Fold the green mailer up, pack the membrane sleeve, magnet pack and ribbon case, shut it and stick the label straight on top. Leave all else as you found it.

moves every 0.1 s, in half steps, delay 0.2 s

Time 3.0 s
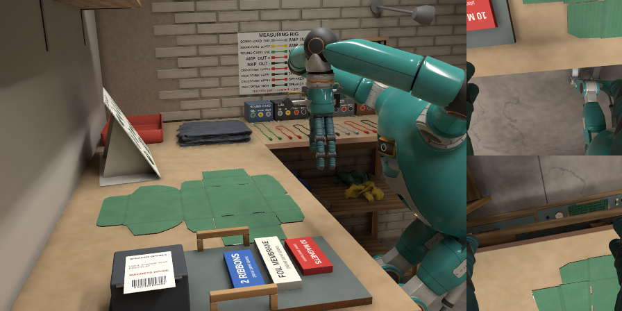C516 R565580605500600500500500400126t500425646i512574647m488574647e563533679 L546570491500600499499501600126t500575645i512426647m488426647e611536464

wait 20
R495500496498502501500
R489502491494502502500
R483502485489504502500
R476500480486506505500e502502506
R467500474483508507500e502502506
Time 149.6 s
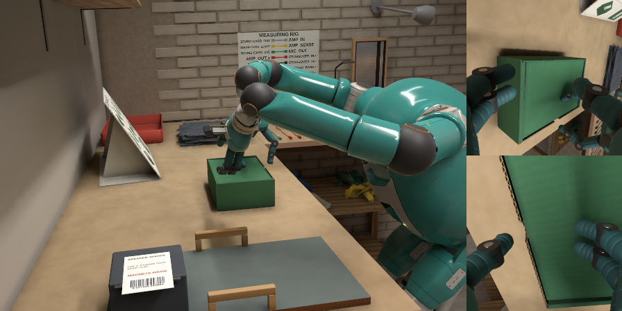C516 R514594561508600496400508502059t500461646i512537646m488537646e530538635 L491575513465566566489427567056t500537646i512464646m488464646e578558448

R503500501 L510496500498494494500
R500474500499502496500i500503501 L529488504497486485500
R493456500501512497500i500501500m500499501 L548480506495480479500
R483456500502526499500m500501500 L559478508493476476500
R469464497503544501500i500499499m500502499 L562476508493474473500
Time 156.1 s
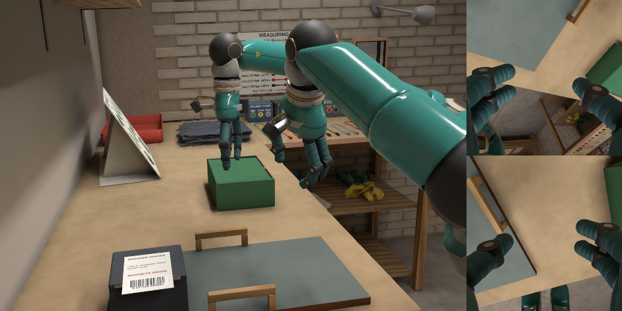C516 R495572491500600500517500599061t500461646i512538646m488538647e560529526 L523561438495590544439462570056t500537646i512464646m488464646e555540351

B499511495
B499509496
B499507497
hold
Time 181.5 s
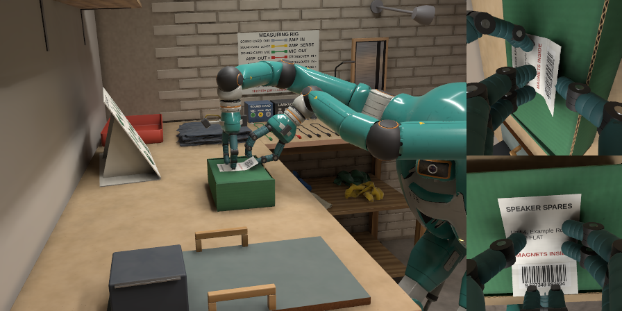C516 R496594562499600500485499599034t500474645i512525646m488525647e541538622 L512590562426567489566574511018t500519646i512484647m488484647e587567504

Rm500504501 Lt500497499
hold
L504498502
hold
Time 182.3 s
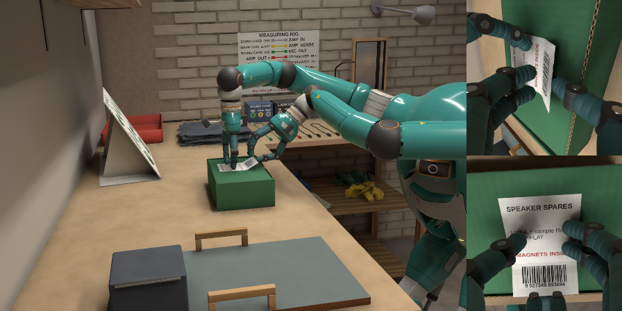C516 R496594561499600500485499599034t500474645i512525646m488525646e541538622 L513589563427567489566574511015t500516645i512484647m488484647e587567504

hold
L496502498
L494504499
Rm500504501
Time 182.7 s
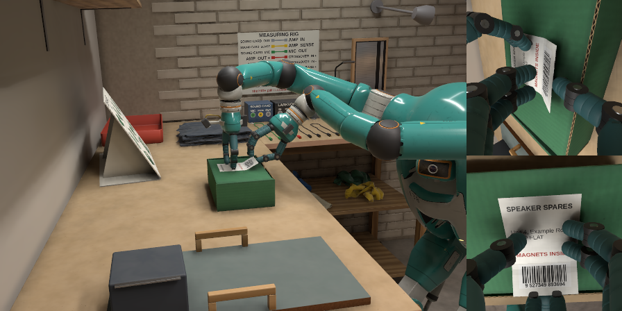C516 R496594561499600500485499599034t500474645i512525646m488525646e541538622 L513589562427567489566574511016t500517645i512484647m488484647e587567504

hold
hold
R500500500 L518498502t500506500i500494500m500495500
R501480502 L540496502t500514500i500486500m500486500
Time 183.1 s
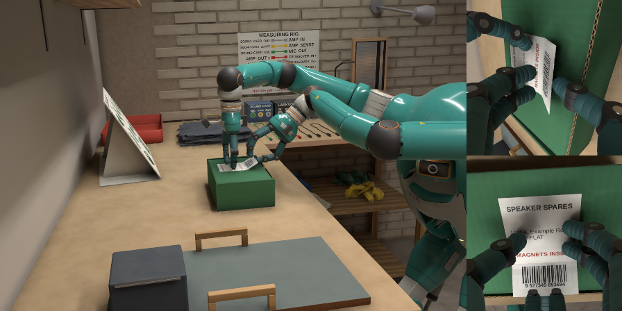C516 R496594561499600500485499599034t500474645i512525646m488525646e541538622 L513590562427567489566574511016t500517645i512484647m488484647e587567504

R503462501m500501500 L556492493t500521500i500479500m500479500
R508456502m500498500 L564488483499500498500
R526472502t500501500i500499499m500497499 L556484461
R539492504 L543482439t500504500e498500433
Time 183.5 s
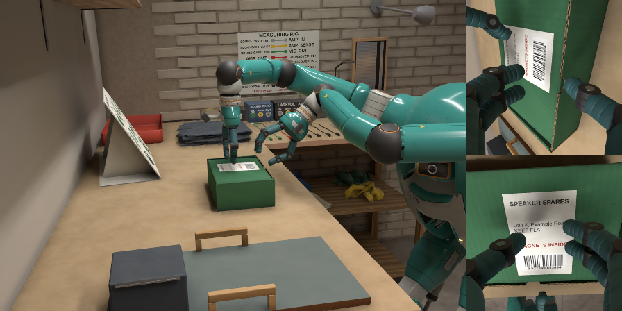C516 R498586562500600500485500599037t500473646i512526648m488527647e541537622 L526587560427567489566574510054t500536645i512465647m488465647e587569499

R546502507 L536478422e500482420
R546502507 L530474414e507456408
R535506505 L525468410e516436399
R524514503 L522466409e525426402
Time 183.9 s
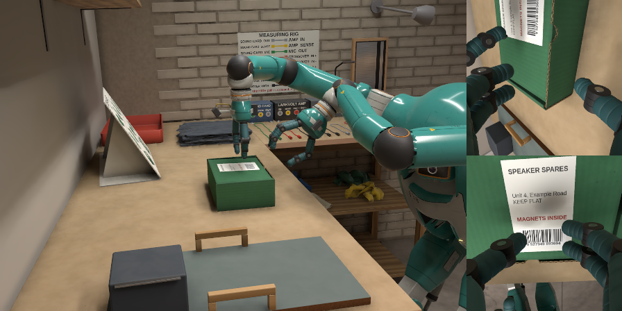C516 R506586563499600500485500599034t500474646i512525647m488526646e544536628 L533583546427567489566574510059t500538645i512463647m488463647e587565482

R513524501 L521468415e532434412
R506530501 L518470427e530460428
R501530502 L509484457
R498528501 L503496486
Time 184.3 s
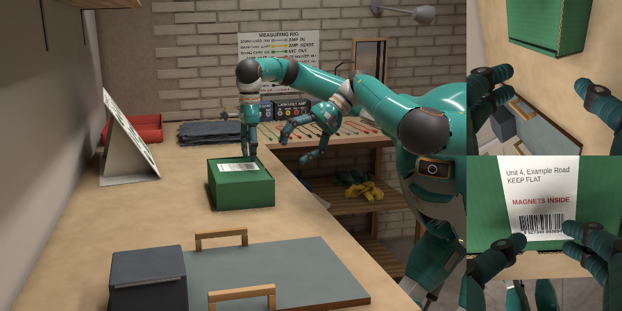C516 R510591563499600500485500599034t500474646i512525647m488526646e545537630 L538575527426567489566574510059t500538645i512463647m488463647e594552462

R498522501
R500516500
R500516500
R500512500t500499500
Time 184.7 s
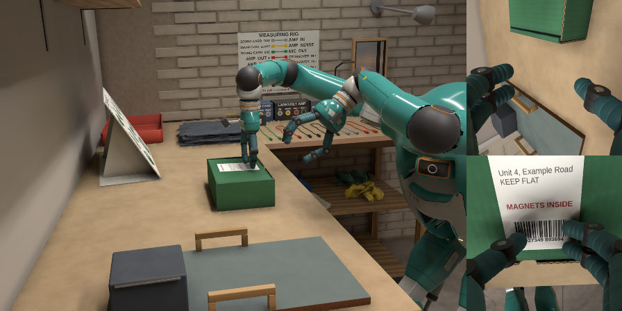C516 R510594564499600500485500599034t500474645i512525646m488526646e545538631 L539575526427567489566574510059t500538645i512463647m488463647e594552461

R497500499501500497500i500500501
R490488500
R463484496
R443490491
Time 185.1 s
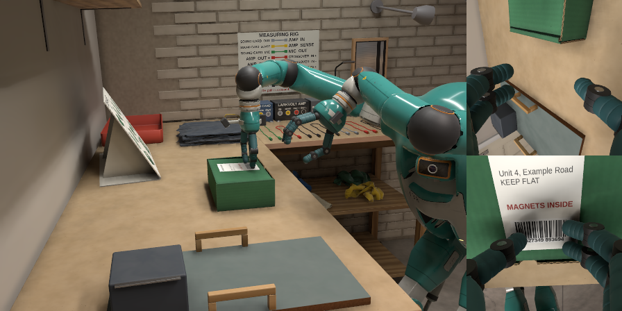C516 R509593563500600500486500599035t500474645i512525647m488525646e544538630 L538575526427567489567574511059t500538645i512463647m488463647e594552461

R455506492
R481516496
R496518501
R498516501e500500500 L500500500
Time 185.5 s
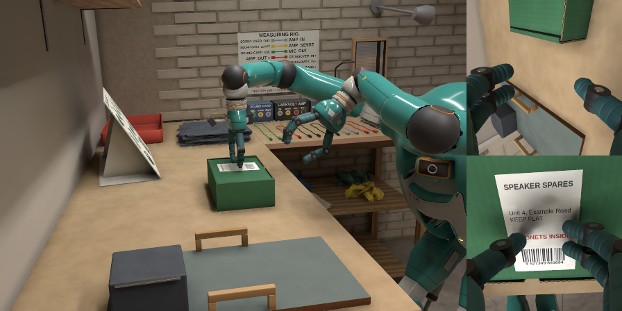C516 R500594562500600500485500599035t500474645i512525647m488525646e542539625 L538575526427567489567574511059t500538645i512463647m488463647e594552461

Re500500500
R499512498
R497500499
R490488500
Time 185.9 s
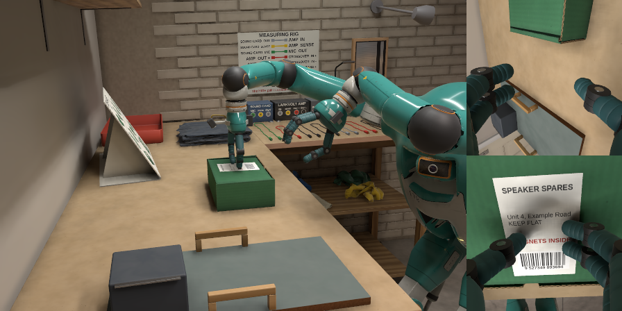C516 R500594562499600500486500599034t500474645i512525646m488525646e542538625 L538575526427567489566574510059t500538645i512463647m488463647e594552461

R462484495i500501501
R442490489
R455506492
R479516498
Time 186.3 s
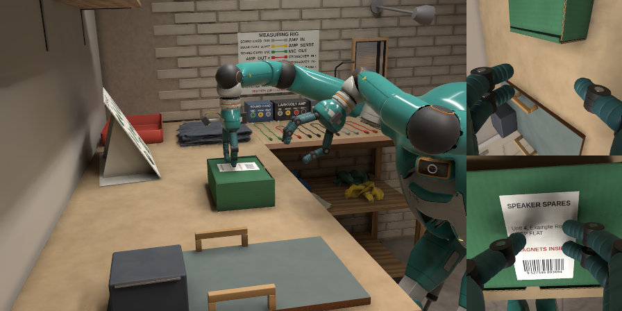C516 R493592561500600500486500599035t500473645i512526647m488525646e540539619 L538575526427567489567574511059t500538645i512463647m488463647e594552461

R494516502
R500516500
hold
R500512500
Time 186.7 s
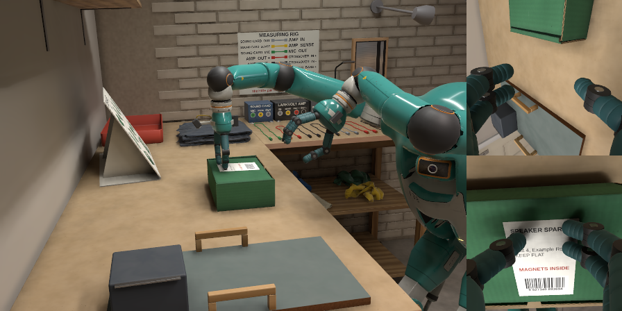C516 R490594561499600500486500599035t500474645i512525646m488525646e539540618 L538575526427567489566574510059t500538645i512463647m488463647e594552461

R500500500i500500501
R500482500e502490496
R497446499e505478489
R494416499e506470481
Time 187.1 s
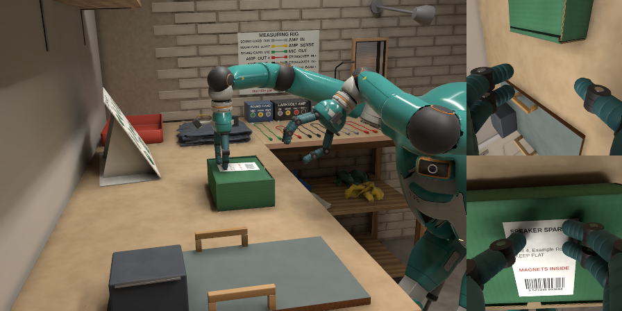C516 R490592561500600500486500599035t500473645i512525647m488525646e539539618 L538575526427567489567574511059t500538645i512463647m488463647e594552461

R494410499e506470477
R494420499e503474473
R497452499e503482483
hold
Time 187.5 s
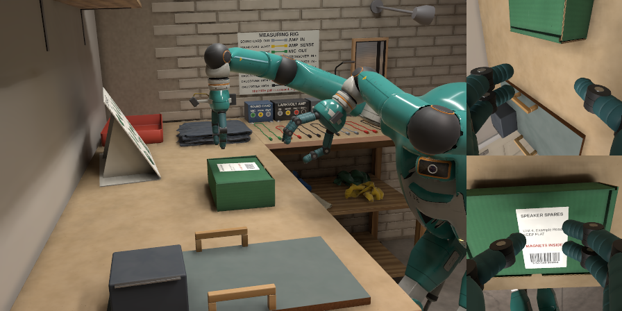C516 R489573560500600500486500599035t500473645i512525647m488525646e540533613 L538575526427567489567574511059t500538645i512463647m488463647e594552461

hold
hold
hold
hold
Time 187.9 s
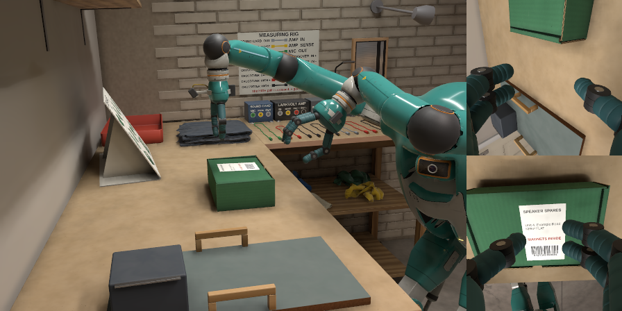C516 R489572561500600500486500599035t500473645i512525647m488525646e540532612 L538575526427567489567574510059t500538645i512463647m488463647e594552461

R499502498 L501498502
L503498501
hold
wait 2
R513492530t500491500i500509499m500509500
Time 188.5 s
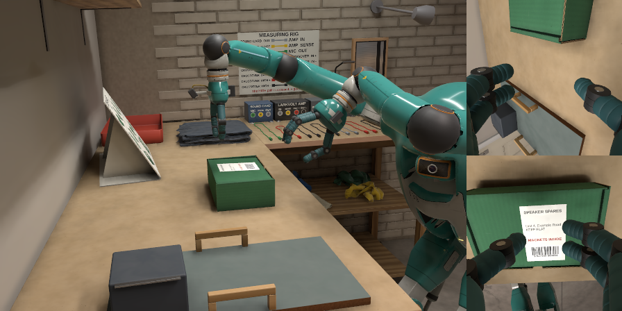C516 R489572560500600500486500599035t500473645i512525647m488525646e540532612 L538575526427567489567574511059t500538645i512463647m488463647e594552461

R528484558t500483500i500517499m500517500
R535478575t500482500i500518500m500518500
R540476579t500488500
R541474581m500506500
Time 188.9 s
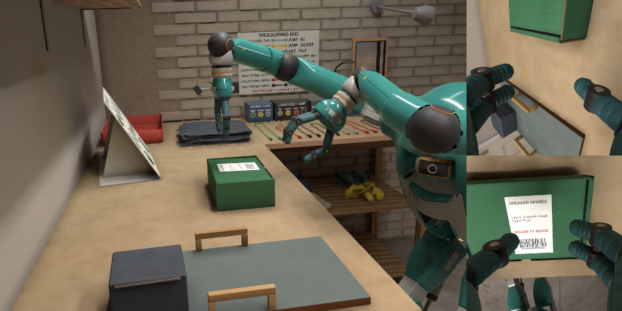C516 R494569573500600500486500599066t500458646i512541647m488541646e544532623 L538575526427567489567574510059t500538645i512463647m488463647e594552461

R539476580
R534480574
R529482560
R517488535
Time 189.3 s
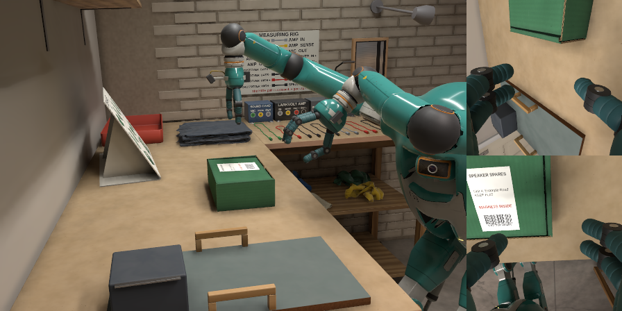C516 R502564589500600500486500599072t500455645i512544647m488544646e551534638 L538575526427567489567574510059t500538645i512463647m488463647e594552461

hold
R500500500
hold
hold
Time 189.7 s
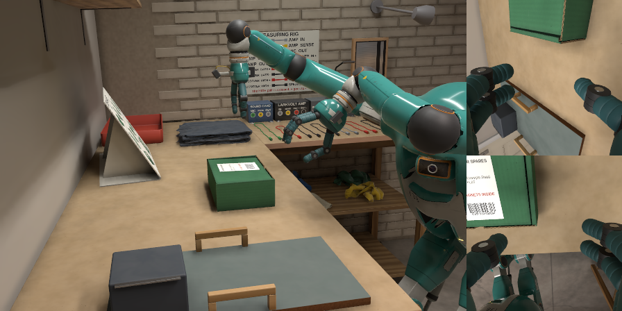C516 R504562593500600500486500599072t500455645i512544647m488544646e553534641 L538575526427567489567574511059t500538645i512463647m488463647e594552461

hold
hold
hold
hold
